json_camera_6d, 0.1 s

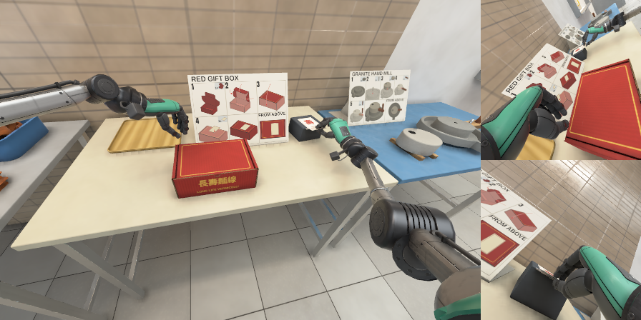R 346 -140 762, -29 -17 94, -12 -97 -22, 0, tips 15 37 125, 21 52 126, 4 52 126, -12 51 122, -28 53 110. L -189 -87 549, 13 61 78, -67 64 -38, 7, tips 15 -36 125, 21 -58 125, 4 -58 126, -12 -59 122, -28 -61 109. Base. Head -12 32. Camera 469, 3 -75 -66
{"right": {"position": [0.346, -0.140, 0.762], "rotation": [-0.949, 0.180, -0.260, -0.124, -0.969, -0.215], "gripper": 0.000, "thumb": [0.015, 0.037, 0.125], "index": [0.021, 0.052, 0.126], "middle": [0.004, 0.052, 0.126], "ring": [-0.012, 0.051, 0.122], "little": [-0.028, 0.053, 0.110]}, "left": {"position": [-0.189, -0.087, 0.549], "rotation": [0.731, 0.473, -0.493, -0.670, 0.637, -0.383], "gripper": 0.007, "thumb": [0.015, -0.036, 0.125], "index": [0.021, -0.058, 0.125], "middle": [0.004, -0.058, 0.126], "ring": [-0.012, -0.059, 0.122], "little": [-0.028, -0.061, 0.109]}, "base": [0.000, 0.000, 0.000], "head": [-0.210, 0.557]}

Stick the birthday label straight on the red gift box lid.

{"right": {"position": [0.345, -0.140, 0.763], "rotation": [-0.949, 0.179, -0.261, -0.124, -0.969, -0.215], "gripper": 0.000, "thumb": [0.016, 0.049, 0.120], "index": [0.021, 0.047, 0.123], "middle": [0.004, 0.048, 0.123], "ring": [-0.012, 0.046, 0.122], "little": [-0.027, 0.049, 0.110]}, "left": {"position": [-0.189, -0.087, 0.549], "rotation": [0.731, 0.472, -0.493, -0.670, 0.636, -0.383], "gripper": 0.008, "thumb": [0.015, -0.035, 0.125], "index": [0.021, -0.058, 0.125], "middle": [0.004, -0.058, 0.126], "ring": [-0.012, -0.059, 0.122], "little": [-0.028, -0.061, 0.109]}, "base": [0.000, 0.000, 0.000], "head": [-0.210, 0.557]}
